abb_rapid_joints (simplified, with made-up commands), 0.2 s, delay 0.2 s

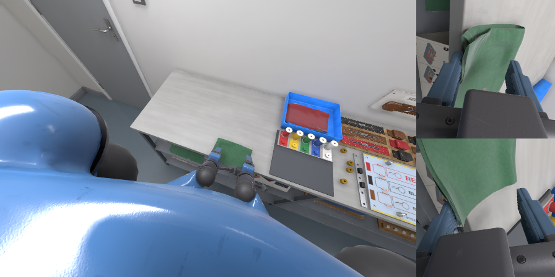R joints -48 -26 130 -34 -72 -41, 368 -76 861, 72 0 -70, 70 0 72, 75. L joints -47 -27 130 -34 -72 139, 367 79 861, 72 0 -70, 70 0 72, 55. Torso joints 657. Base. Camera 90 23 1564, 44 17 -88, 36 -93 0
T_ROB_R: MoveAbsJ [-47.5,-26.3,129.6,-33.8,-71.9,-40.8], v10, fine, tool0;
T_ROB_R: g_MoveTo 75.2;
T_ROB_L: MoveAbsJ [-47.2,-26.7,129.9,-33.7,-71.8,138.9], v10, fine, tool0;
T_ROB_L: g_MoveTo 55.5;
Set_torso [657.4];
Set_base [0.0,0.0,0.0];

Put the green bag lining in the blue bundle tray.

T_ROB_R: MoveAbsJ [-51.7,-28.5,127.7,-36.6,-70.9,-34.8], v100, fine, tool0;
T_ROB_R: g_MoveTo 13.9;
T_ROB_L: MoveAbsJ [-51.4,-28.8,127.9,-36.5,-70.9,145.0], v100, fine, tool0;
T_ROB_L: g_MoveTo 0.0;
Set_base [0.0,-0.1,0.0];
